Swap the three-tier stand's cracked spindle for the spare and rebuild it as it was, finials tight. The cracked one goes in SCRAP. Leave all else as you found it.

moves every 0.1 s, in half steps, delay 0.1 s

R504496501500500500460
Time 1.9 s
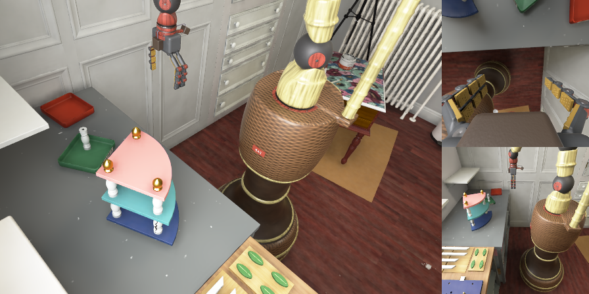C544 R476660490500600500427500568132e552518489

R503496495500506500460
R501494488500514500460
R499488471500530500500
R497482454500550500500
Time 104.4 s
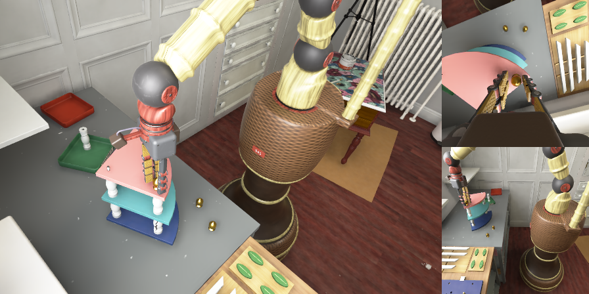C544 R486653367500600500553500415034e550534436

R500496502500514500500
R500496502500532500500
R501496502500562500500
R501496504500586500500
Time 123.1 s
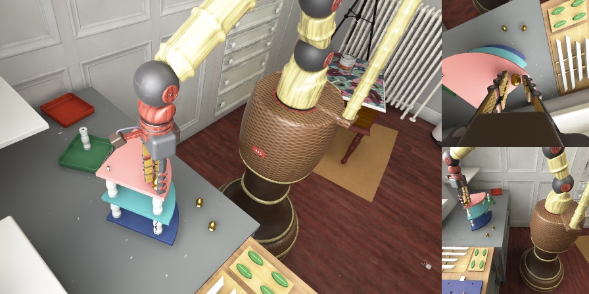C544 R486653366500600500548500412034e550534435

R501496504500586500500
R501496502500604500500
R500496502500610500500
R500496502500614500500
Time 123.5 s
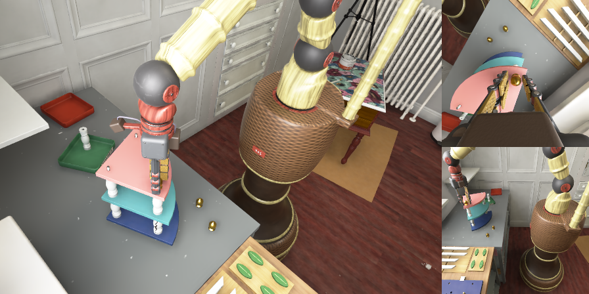C544 R486653366500600500489500401034e550534435

R499496504500614500500
R501496504498614500500
R501496502498612500500
R501496502500612500500
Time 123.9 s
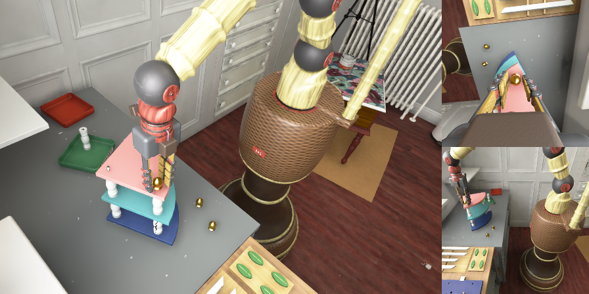C544 R486653366499600500422499437034e550534436

R500496502500614498500
R500496502500614498500
R499496504498614500500
R501496504500612500500
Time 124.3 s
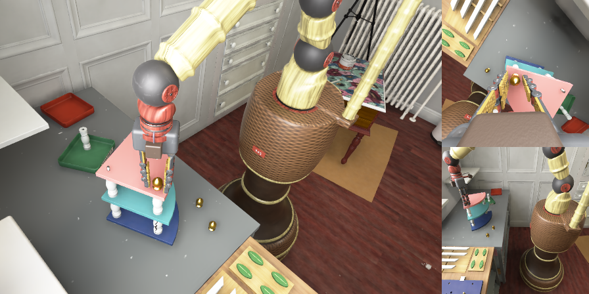C544 R486652366500600500401500510034e550534435

R501496504500612500500
R501496502500614500500
R501498502498614500500
R501496502498614500500
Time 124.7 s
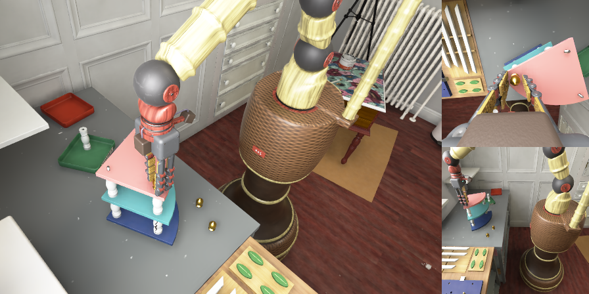C544 R486652366499600500437499578034e550534435

R499496504499612498500
R499496504500612498500
R499496504500614500500
R501496502500614500500
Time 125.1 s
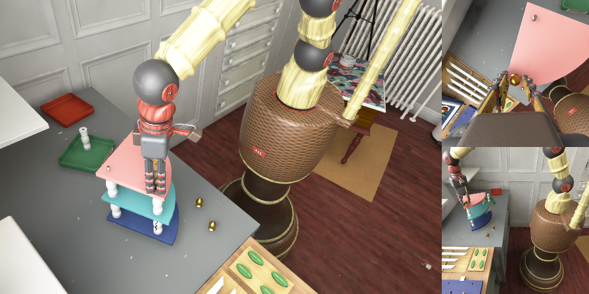C544 R486652366500600500509500600034e550534436

R501496502500614500500
R501496502500612500500
R501496502498612500500
R501496502498614500500
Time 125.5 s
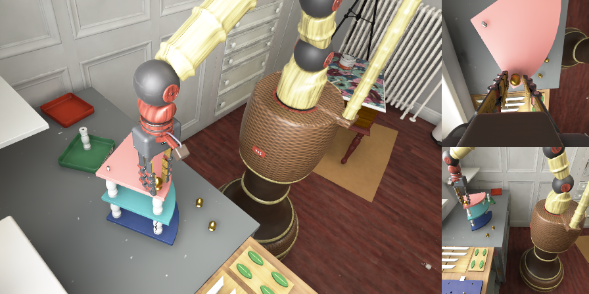C544 R486652366500600500571500571034e550534435

R501496504498612500500
R499498504500602500500
R499498504500588498500
R500498502500566498500
